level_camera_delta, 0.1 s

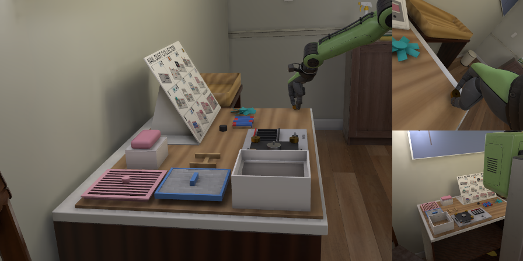R 343 432 1636, 0 100 0, -22 0 98, 10, tips 15 29 124, 15 62 125, 7 44 67, -10 40 59. Base. Camera 1238, -2 30 95, 100 6 0

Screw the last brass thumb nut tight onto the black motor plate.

R499485496500503500490t502517495i503486495m500500498r500501498 B500500500
